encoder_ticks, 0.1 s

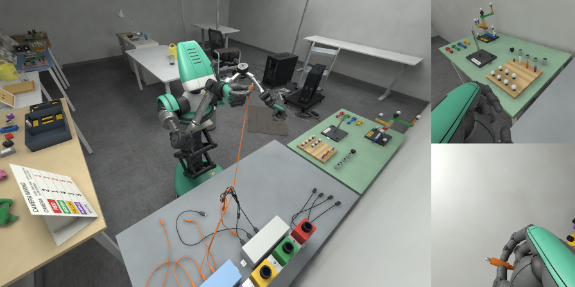R joints 91 12 -32 102 -2 -82 131, 600 -68 1439, 80 56 21, 58 -82 0, 0, tips 18 35 106, 20 55 108, 7 45 62, -10 43 56, -22 42 51. L joints 60 117 -55 131 -121 55 -69, 441 470 990, 44 -20 -88, -42 -91 0, 14, tips 17 -27 107, 17 -68 108, 6 -43 74, -10 -40 66, -21 -39 59. Torso joints 213. Base. Camera 1018 -560 1748, -58 45 -68, 60 80 2
3079,2184,1688,3208,2026,1120,3533,0,18,35,106,20,55,108,7,45,62,-10,43,56,-22,42,51,2736,3374,1424,3535,673,2669,1263,14,17,-27,107,17,-68,108,6,-43,74,-10,-40,66,-21,-39,59,213,0,0,2048

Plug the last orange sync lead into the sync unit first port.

3096,2186,1686,3202,2042,1116,3536,0,21,45,102,21,45,102,7,45,62,-10,44,56,-22,42,51,2737,3376,1424,3535,675,2668,1262,13,17,-27,107,17,-68,108,6,-43,74,-10,-40,66,-21,-39,59,212,0,0,2048
